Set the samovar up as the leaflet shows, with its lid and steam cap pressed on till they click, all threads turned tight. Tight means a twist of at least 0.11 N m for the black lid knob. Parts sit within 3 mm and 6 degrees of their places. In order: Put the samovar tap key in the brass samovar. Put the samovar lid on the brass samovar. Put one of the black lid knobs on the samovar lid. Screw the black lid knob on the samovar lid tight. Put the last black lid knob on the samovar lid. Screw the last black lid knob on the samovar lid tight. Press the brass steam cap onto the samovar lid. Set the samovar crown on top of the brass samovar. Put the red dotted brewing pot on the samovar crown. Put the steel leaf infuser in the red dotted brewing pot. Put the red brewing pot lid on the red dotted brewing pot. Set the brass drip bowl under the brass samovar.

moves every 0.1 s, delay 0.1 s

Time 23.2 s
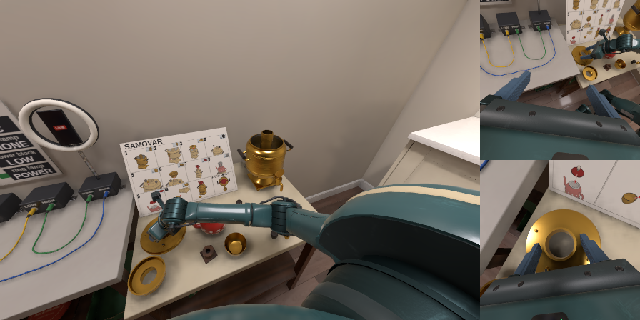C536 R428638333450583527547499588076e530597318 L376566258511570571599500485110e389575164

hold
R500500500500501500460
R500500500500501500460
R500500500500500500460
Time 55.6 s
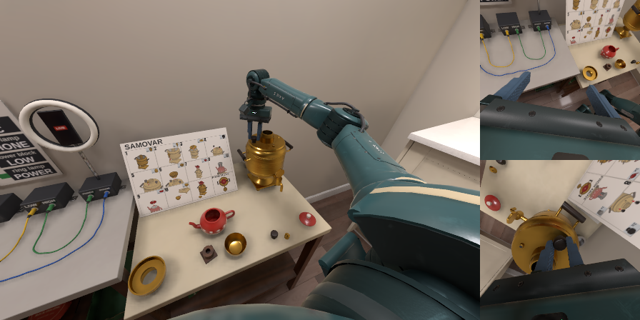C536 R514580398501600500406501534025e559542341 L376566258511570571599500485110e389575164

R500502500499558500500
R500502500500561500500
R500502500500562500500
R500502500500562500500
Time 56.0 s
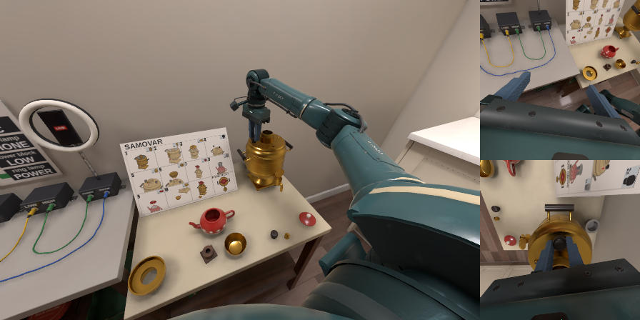C536 R514580398501600500454500589025e559542341 L376566258511570571599500485110e389575164

R499502500500561500500
R499502501500562500500
R499502501500562500500
R500502501500562500500
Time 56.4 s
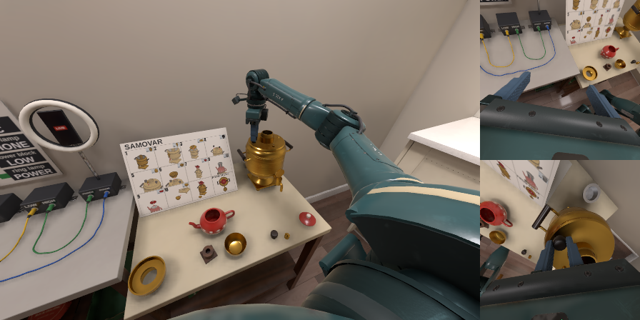C536 R514580398502600500540500592025e558543342 L376566258511570571599500485110e389575164

R500502501501562500500
R500502501501562500500
R500502501501562500500
R500502501500562500500
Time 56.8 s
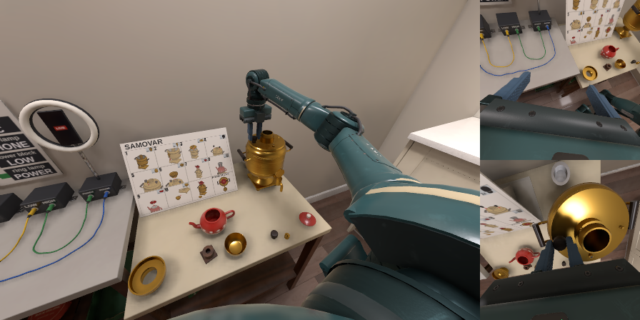C536 R513580398501600500597499526025e558544342 L376566258511570571599500485110e389575164

R500502501500562500500
R500502501500562500500
R500502501501562500500
R501502501501562500500
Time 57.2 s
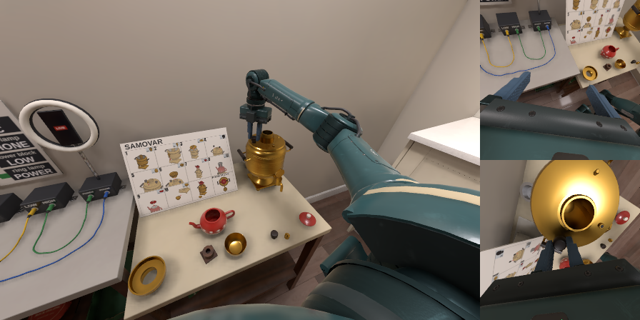C536 R513580398501600500581499441025e558545342 L376566258511570571599500485110e389575164

R501502501500562500500
R501502501500562500500
R501502501500562500500
R501502501500560500500
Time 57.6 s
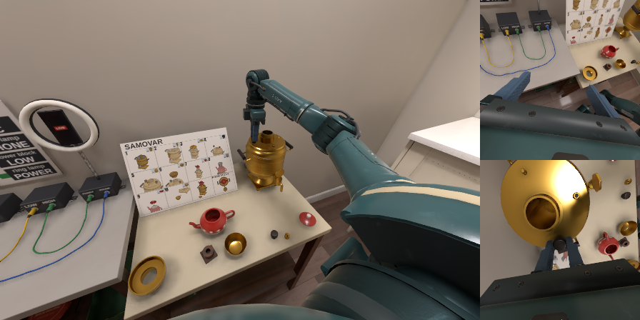C536 R513580398501600500504500400025e557546342 L376566258511570571599500485110e389575164

R501502501500542500500
R501502501500519500500
hold
hold
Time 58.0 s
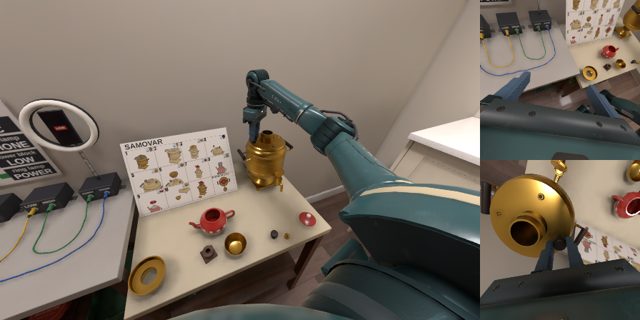C536 R513580398501600500448500415025e557547342 L376566258511570571599500485110e389575164

R501502501500501500510
R501502501500501500506
hold
hold
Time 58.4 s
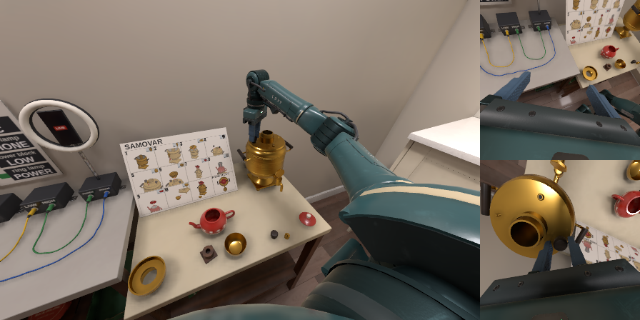C536 R513581398501600500448500415031e557547341 L376566258511570571599500485110e389575164

R500500499500499500500
R500497500500480500500
R500494500500456500500
R499493500500443500500
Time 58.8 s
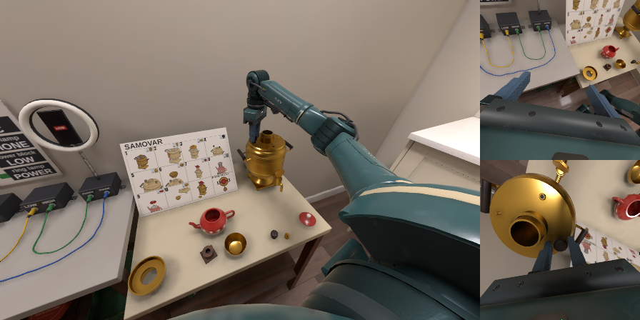C536 R514580398501600500457500410031e557547341 L376566258511570571599500485110e389575164

R500495499500440499500
R500497500500440500500
R500499500500439500500
R500500500500440500500
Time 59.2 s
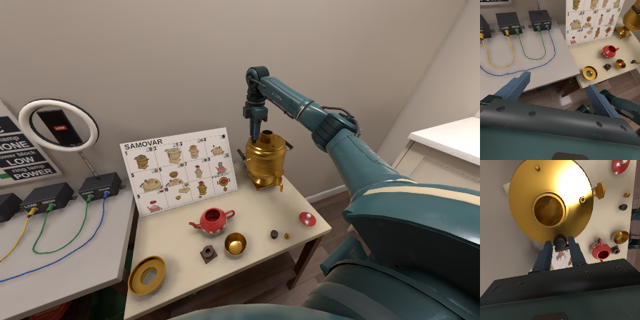C536 R513578398501600500541499409031e557545342 L376566258511570571599500485110e389575164

R500500500500440500500
R500500500500440500500
R500500500500439500500
R500500500500439500500
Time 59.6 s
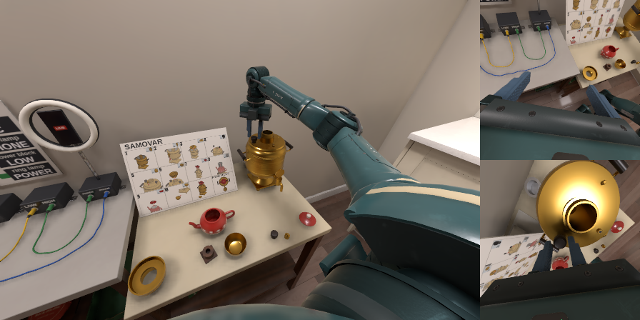C536 R514578398501600500597499475031e557544342 L376566258511570571599500485110e389575164

R500500500500440500500
R500500500500440500500
R500500500500439500500
R500500500500439500500
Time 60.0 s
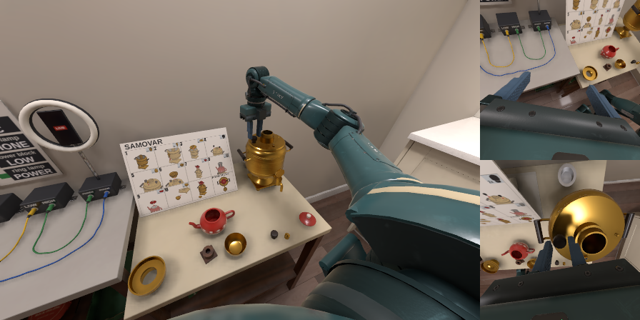C536 R514578398502600500580499560031e558543341 L376566258511570571599500485110e389575164

R500500500500440500500
R500500500500440500500
R500500500500439500500
R500501500500439500500
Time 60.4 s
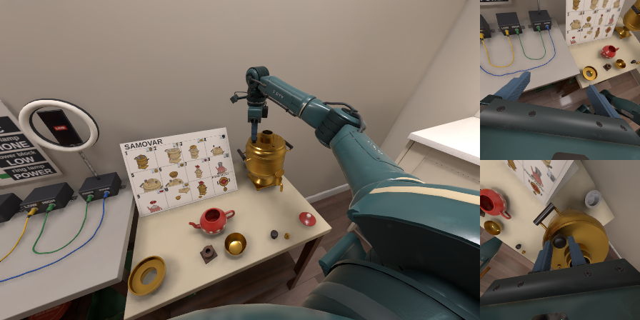C536 R513578398502600500504500600031e558542341 L376566258511570571599500485110e389575164

R500503500500440500500
R500506500500440500500
R500507500500441500494
R500505500500460500500
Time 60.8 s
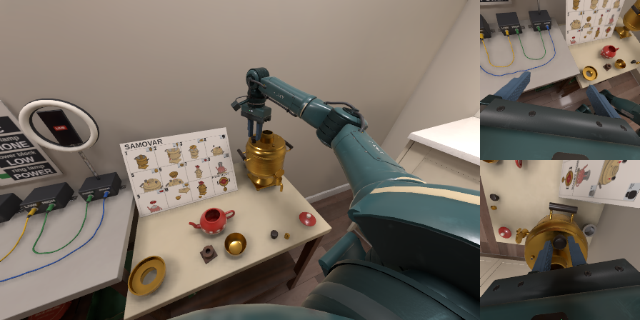C536 R514579398501600500424501565031e559542341 L376566258511570571599500485110e389575164

R500503500500483500494
R500502500500497500494
hold
R500502500499501499494
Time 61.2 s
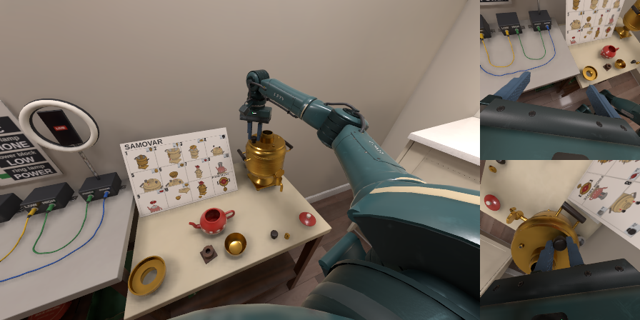C536 R514580398501600501406501533025e560542341 L376566258511570571599500485110e389575164

R500502500499502500500
R500502500500520500500
R500502500500544500500
R500502500500558500500
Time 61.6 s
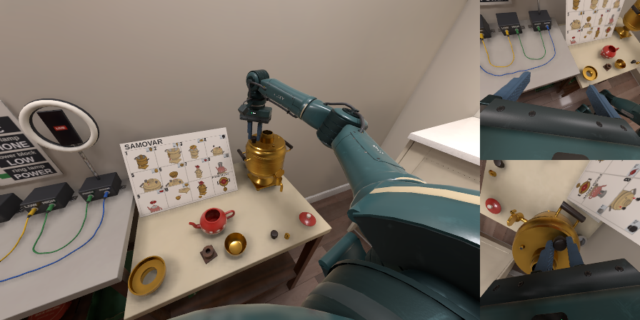C536 R514580398501600500410501544025e559542341 L376566258511570571599500485110e389575164

R500502500500561500500
R500502500500562500500
R500502500500562500500
R500502500500562500500
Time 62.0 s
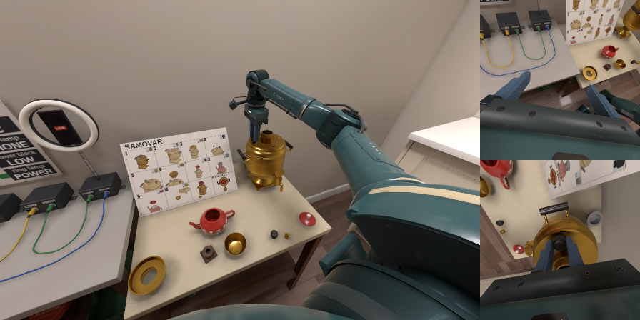C536 R514580398501600500474500597025e559543341 L376566258511570571599500485110e389575164

R500502501500562500500
R500502501500562500500
R500502501500562500500
R500502501500562500500
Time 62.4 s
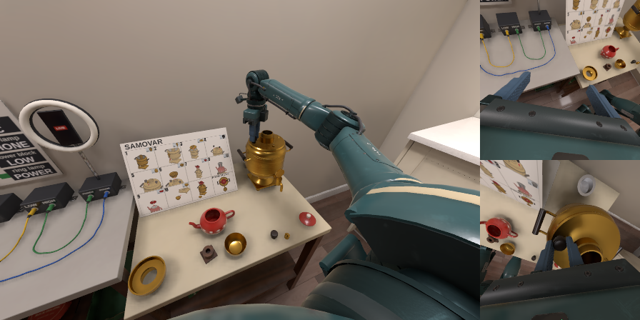C536 R514580398501600500560499580025e559544342 L376566258511570571599500485110e389575164

R500501501501562500500
R500501501501561500500
R500501501500562500500
R500501501500562500500
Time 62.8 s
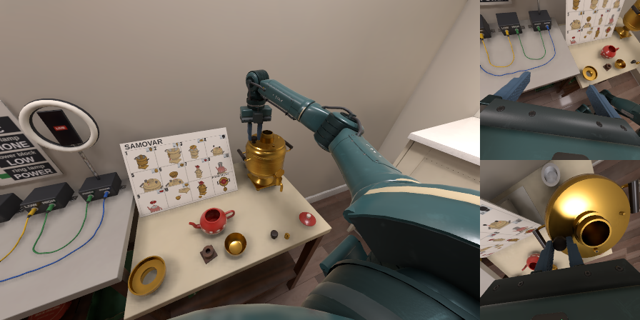C536 R513581398501600500600499504025e558545341 L376566258511570571599500485110e389575164

R500501501501561500500
R500501501501561500500
R500501501500561500500
R501501501500561500500
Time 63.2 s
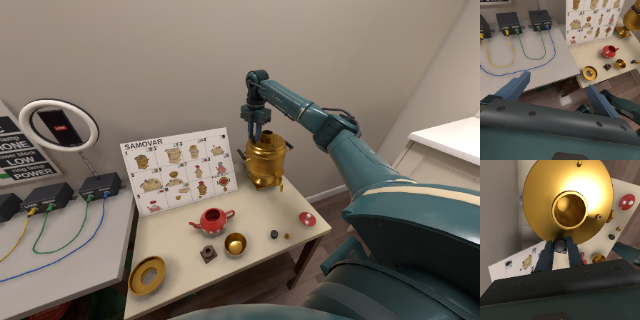C536 R513581398502600500565499424025e558546342 L376566258511570571599500485110e389575164

R501501501501561500500
R501501501501561500500
R501501501500559500500
R501501501500540500500
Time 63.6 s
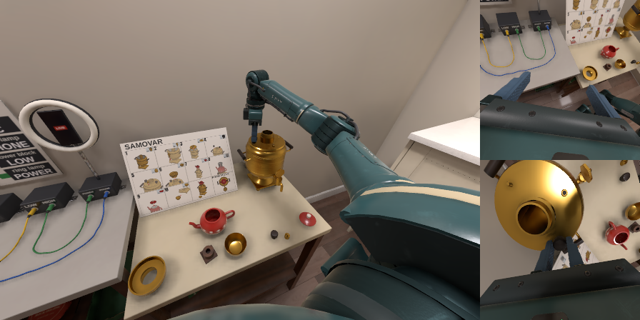C536 R513581398501600500481500402025e557547342 L376566258511570571599500485110e389575164

R501501501501517500500
hold
hold
R501501501500500500510
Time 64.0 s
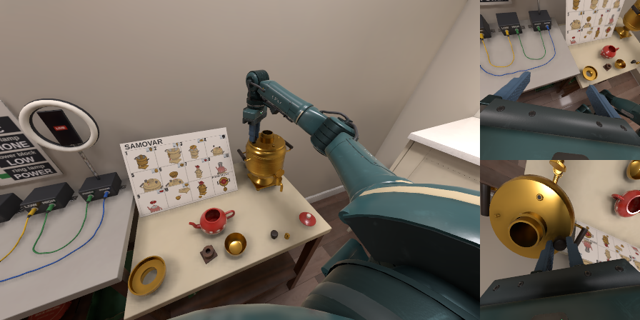C536 R513581398501600500447501415025e557548342 L376566258511570571599500485110e389575164

R501501501500500500506
hold
hold
R499500499500498500500
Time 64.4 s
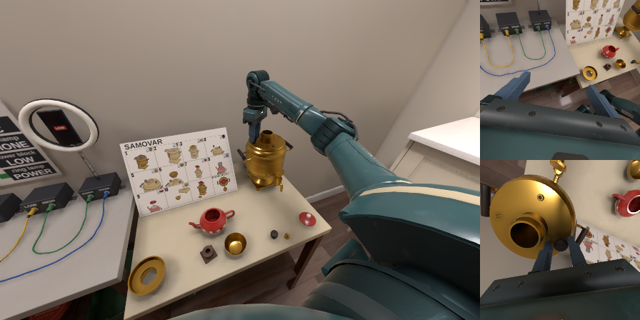C536 R514581398501600500447500415031e557548341 L376566258511570571599500485110e389575164

R500497500500480500500
R500494500500457500500
R500493500500444500500
R500495500500441500500
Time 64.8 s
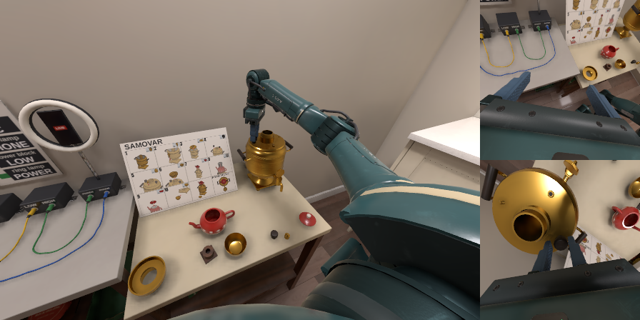C536 R514580398501600500475500403031e557547342 L376566258511570571599500485110e389575164

R500497500500441500500
R500499500500441500500
R500500500500441500500
R500500500501441500500
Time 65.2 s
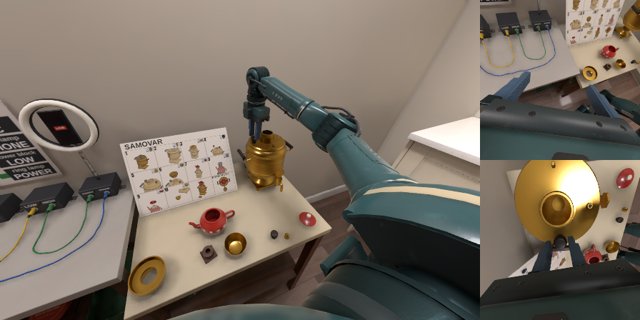C536 R514578398501600500558499419031e557545342 L376566258511570571599500485110e389575164

R500500500501440500500
R500500500500440500500
R500500500500441499500
R500500500500441499500
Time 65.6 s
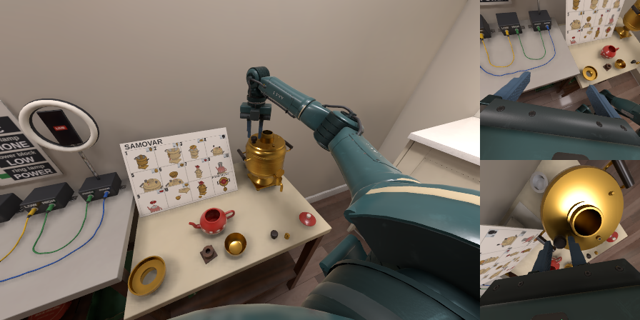C536 R514578398501600500600499493031e558544341 L376566258511570571599500485110e389575164

R500500500500441500500
R500500500500441500500
R500500500500441500500
R500499500500441500500
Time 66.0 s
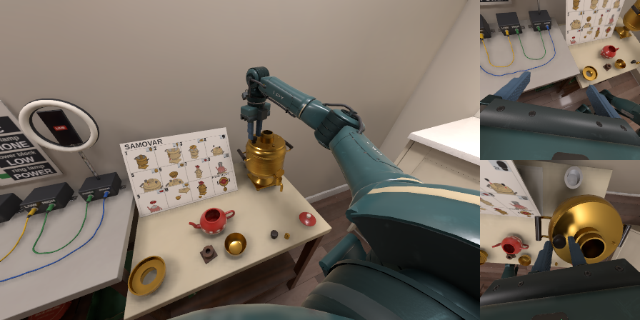C536 R514578398502600500569499572031e558543341 L376566258511570571599500485110e389575164

R500500500500441500500
R500500500500441500500
R500500500500441500500
R500500500500441499500
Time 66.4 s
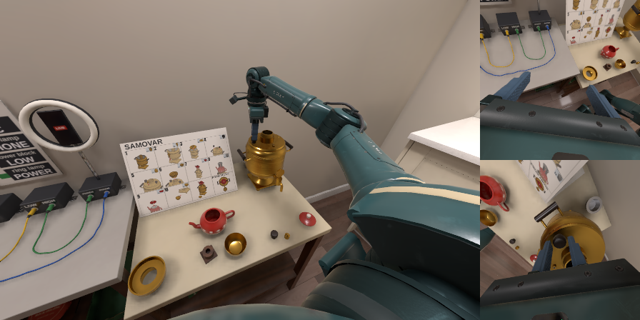C536 R514578398501600500489500599031e559542341 L376566258511570571599500485110e389575164

R500500500500441499500
R499500500499440500500
R500501500499440500500
R500504500500441500500
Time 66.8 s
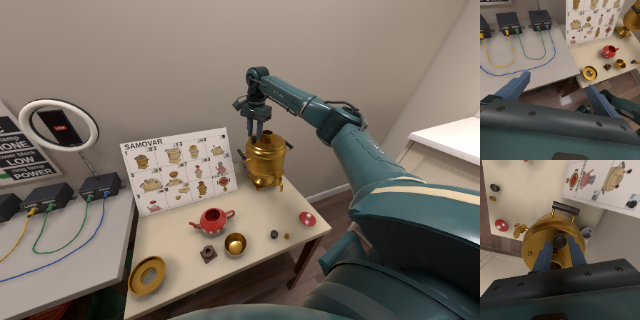C536 R514578398501600500417501555031e559541341 L376566258511570571599500485110e389575164

R500506500500441500500
R500508500500442500494
R500505500500461500500
R500502500500484500494
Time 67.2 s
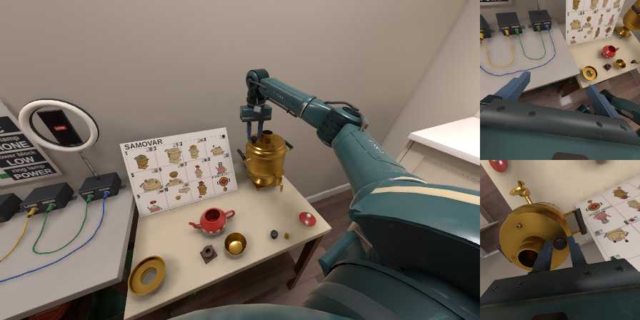C536 R513580398501600500404501472031e559541341 L376566258511570571599500485110e389575164

hold
hold
R500500500500500500494
hold
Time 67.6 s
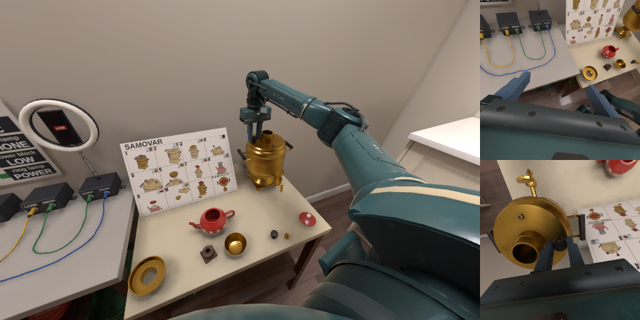C536 R513581398501600500409501458026e559542341 L376566258511570571599500485110e389575164

R500500500500500500494
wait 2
R500500500500523500500
R500500500500547500500
R500500500500556500500
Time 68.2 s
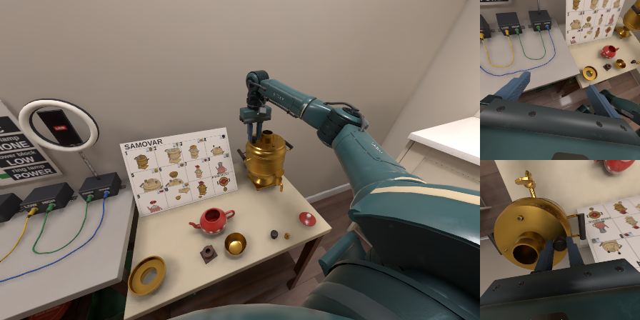C536 R513581398501600500405501470025e559542341 L376566258511570571599500485110e389575164

R500500500500556500500
R500500500500557500500
R500500500500557500500
R500500500500557500500
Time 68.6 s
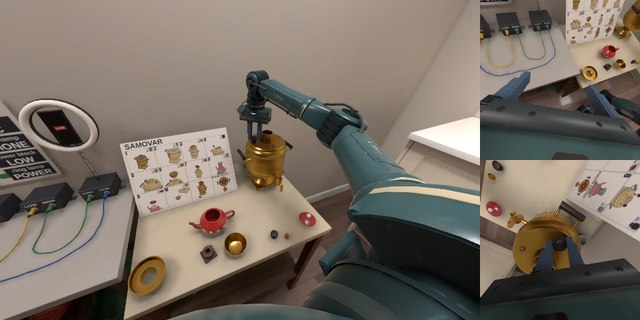C536 R514581398501600500414501551025e559542341 L376566258511570571599500485110e389575164

R500500500500557500500
R500500500500556500500
R500500500500556500500
R500500500500557500500
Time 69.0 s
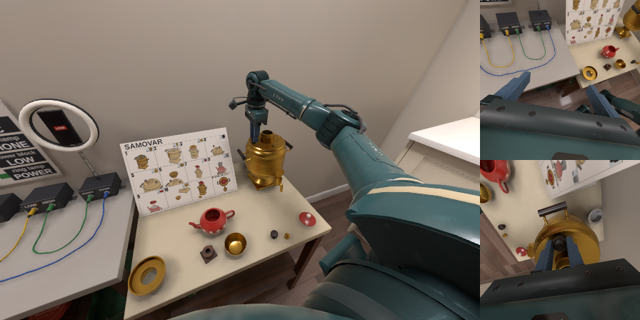C536 R514581398501600500480500598025e559543341 L376566258511570571599500485110e389575164

R500500501500557500500
R500500501500557500500
R500500501501557500500
R500500501501557500500
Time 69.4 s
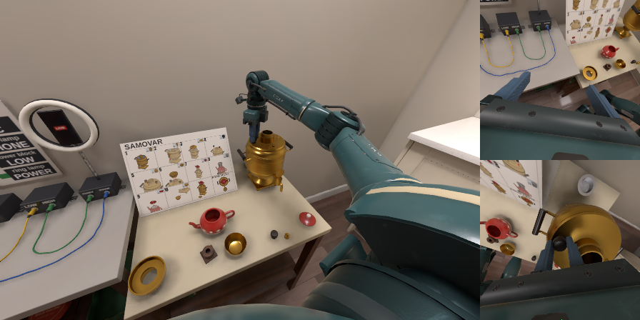C536 R514581398501600500560500580025e559544341 L376566258511570571599500485110e389575164

R500500501500557500500
R500500501500557500500
R500500501501557500500
R500500501501556500500
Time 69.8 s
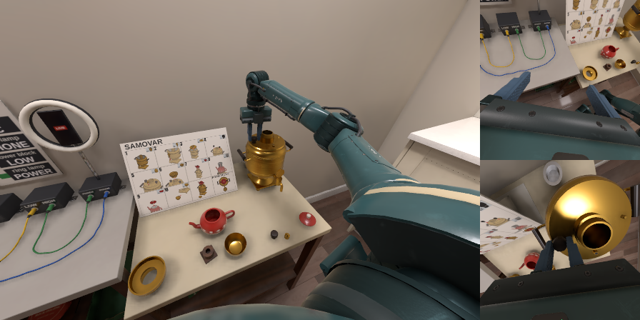C536 R513581398501600499600499509025e558545341 L376566258511570571599500485110e389575164

R500500501501556500500
R500500501500557500500
R500500501500556500500
R501500501501548500500
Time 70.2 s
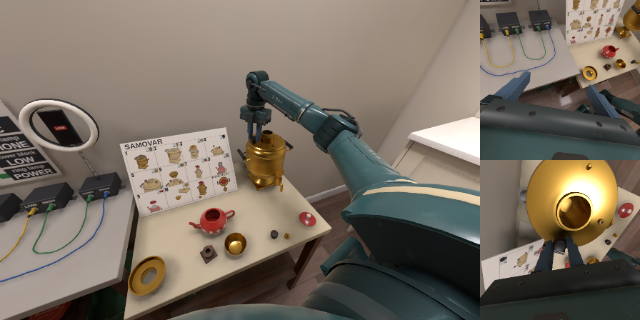C536 R513581398501600500574499432025e558546341 L376566258511570571599500485110e389575164

R501500501501539500500
R501500501500535500500
R501500501500535500500
R501500501500535500500
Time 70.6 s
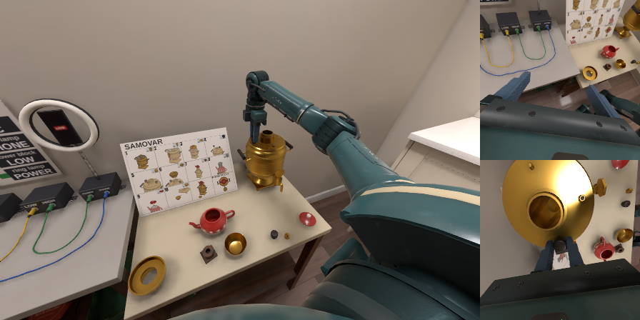C536 R513581398501600500520499402025e558547341 L376566258511570571599500485110e389575164

R501500501500533500500
R500500501500521500500
R499500501501508500500
hold
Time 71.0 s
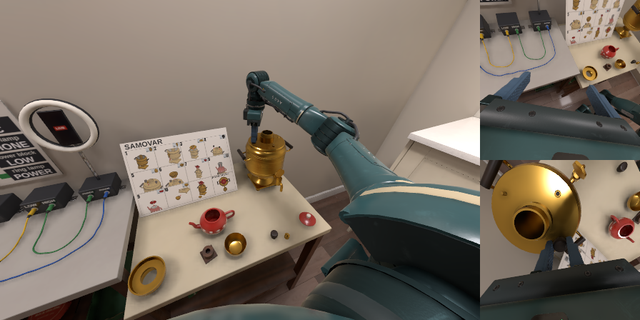C536 R514581398501600499478500403026e557547342 L376566258511570571599500485110e389575164

hold
R500500501500501500510
R500500501500500500507
hold
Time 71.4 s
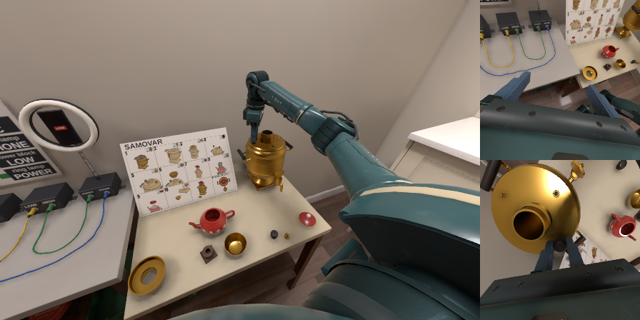C536 R514581398502600499476500403028e557547342 L376566258511570571599500485110e389575164

R500500500501500500500
R500498500
R500490499
R500481498500498500514
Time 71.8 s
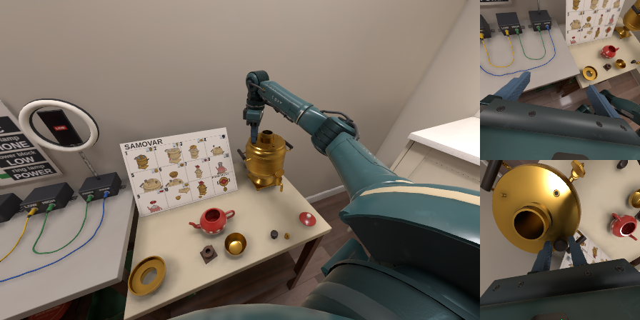C536 R514581398502600500476501403032e557547341 L376566258511570571599500485110e389575164

R502484490500490500500e510488499
R504492482500482500500e522489496
R506499477499479500500e527493494
R506501477499478500500e523498494
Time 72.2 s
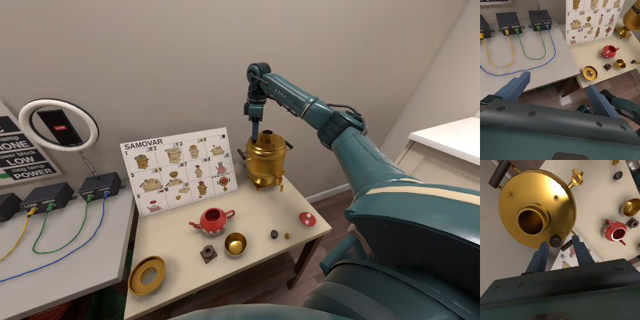C536 R514575394502600501490501401046e562543341 L376566258511570571599500485110e389575164

R505502478499478500500e520502493
R505503477500478500500
R506507474500475500500
R507512470499471500500
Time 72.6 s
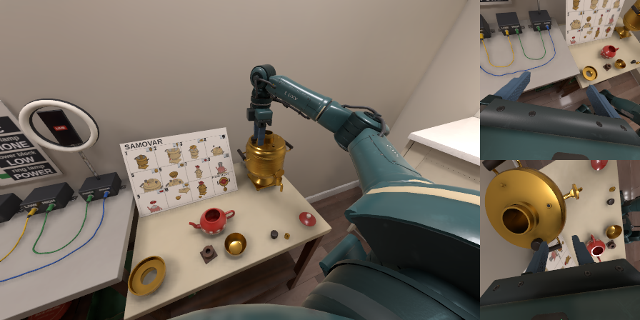C536 R517576384501600501522500403046e571543338 L376566258511570571599500485110e389575164

R507519467499468500500
R508525465499467500500
R508532464499466500500
R508536465499465500500
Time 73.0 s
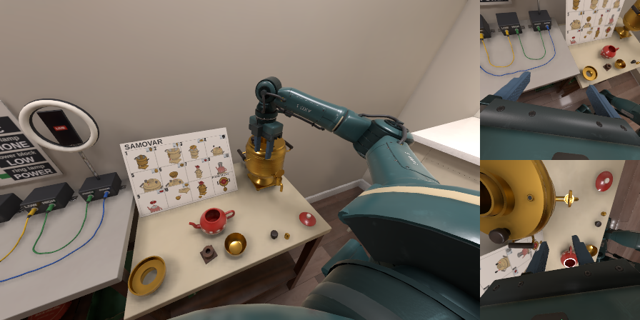C536 R520584370501600500564500423046e582546333 L376566258511570571599500485110e389575164

R508538465499465500500
R508538465499466500500
R508538464500465500500
R508538464500465500500
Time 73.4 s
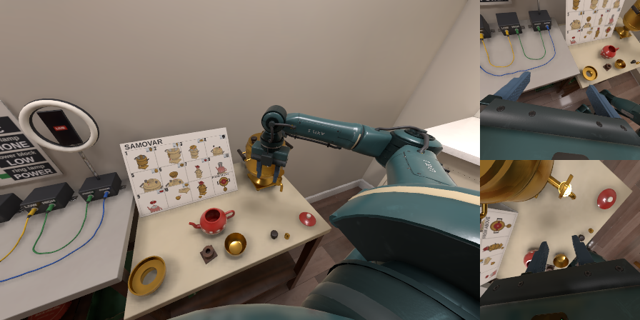C536 R523599355501600500594499465046e591549326 L376566258511570571599500485110e389575164

R508538465499466500500
R508538466499466500500
R508538466500466500500
R507536468500468501500
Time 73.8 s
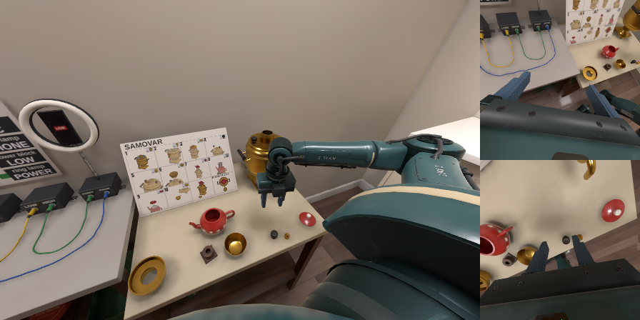C536 R527616340502600500599499516046e598550321 L376566258511570571599500485110e389575164

R505532476499476500500
R503528484499485500500
R501521493500493500500
R500513498
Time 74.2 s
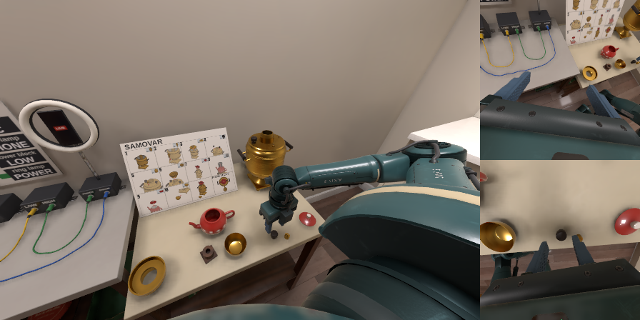C536 R529630329501600500586499551046e599552319 L376566258511570571599500485110e389575164

R500507500
R500504500
R500502500
hold
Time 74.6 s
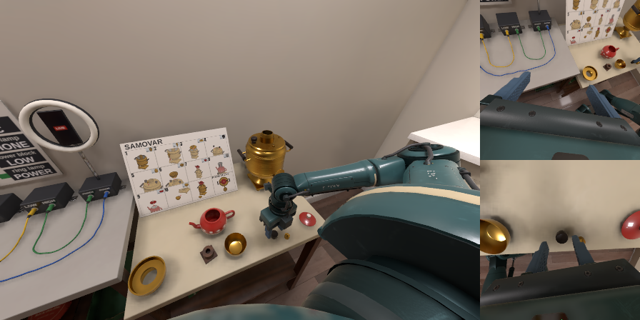C536 R529634328502600500585499552046e598553319 L376566258511570571599500485110e389575164

hold
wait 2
R502504502500500501500
R503508504
R503510503
